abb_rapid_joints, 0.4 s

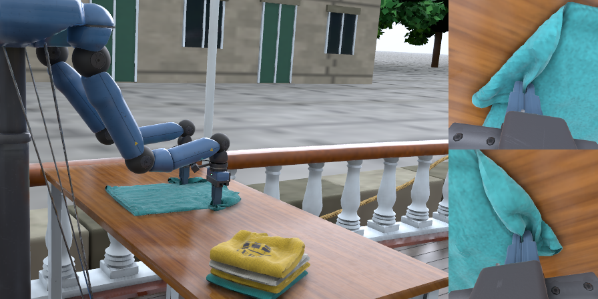R joints -3 22 81 0 -103 9, 568 -192 19, 0 0 -100, -11 -99 0, 3. L joints -11 29 70 0 -99 22, 597 118 19, 0 0 -100, 19 -98 0, 4. Torso joints 666. Base. Camera -477 -1854 612, 53 83 -20, 85 -53 6
T_ROB_R: MoveAbsJ [-2.8,22.0,80.9,0.2,-102.8,9.3], vmax, fine, tool0;
T_ROB_R: g_MoveTo 3.1;
T_ROB_L: MoveAbsJ [-10.7,28.6,70.4,-0.1,-99.0,21.6], vmax, fine, tool0;
T_ROB_L: g_MoveTo 4.4;
Set_torso [666.1];
Set_base [0.0,0.0,0.0];

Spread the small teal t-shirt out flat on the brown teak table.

T_ROB_R: MoveAbsJ [-1.6,22.7,82.9,0.3,-105.7,-0.8], vmax, fine, tool0;
T_ROB_R: g_MoveTo 0.0;
T_ROB_L: MoveAbsJ [-9.5,29.6,71.9,0.2,-101.9,8.9], vmax, fine, tool0;
T_ROB_L: g_MoveTo 6.6;
